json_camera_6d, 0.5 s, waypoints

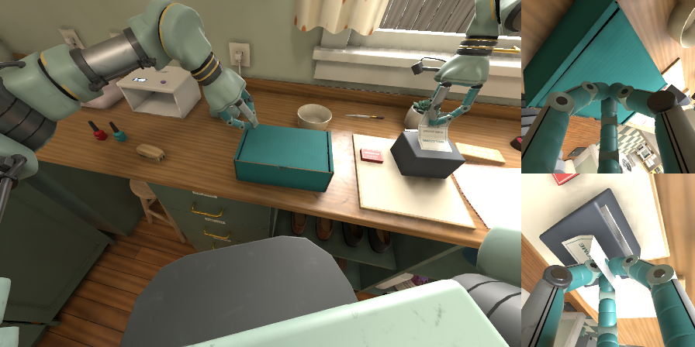R 471 -144 526, -3 83 56, 92 -20 34, 0, tips 0 -8 147, 7 4 145, -5 2 144. L -23 -129 504, 50 46 73, 31 -89 34, 0, tips 0 9 146, 7 -2 146, -6 -2 147. Base. Camera 445, 0 -64 -77
{"right": {"position": [0.471, -0.144, 0.526], "rotation": [-0.396, -0.527, 0.752, 0.918, -0.198, 0.345], "gripper": 0.000, "thumb": [0.000, -0.008, 0.147], "index": [0.007, 0.004, 0.145], "middle": [-0.005, 0.002, 0.144]}, "left": {"position": [-0.023, -0.129, 0.504], "rotation": [-0.807, -0.058, 0.587, 0.311, -0.887, 0.340], "gripper": 0.000, "thumb": [0.000, 0.009, 0.146], "index": [0.007, -0.002, 0.146], "middle": [-0.006, -0.002, 0.147]}, "base": [0.000, 0.000, 0.000]}

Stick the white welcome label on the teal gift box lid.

{"right": {"position": [0.434, -0.173, 0.456], "rotation": [-0.115, -0.552, 0.826, 0.971, 0.113, 0.211], "gripper": 0.000, "thumb": [0.000, 0.002, 0.142], "index": [0.000, -0.001, 0.140], "middle": [0.002, -0.002, 0.140]}, "left": {"position": [-0.024, -0.128, 0.504], "rotation": [-0.807, -0.058, 0.587, 0.312, -0.887, 0.340], "gripper": 0.000, "thumb": [0.000, 0.005, 0.145], "index": [0.002, 0.001, 0.144], "middle": [-0.003, 0.001, 0.144]}, "base": [0.000, 0.000, 0.000]}
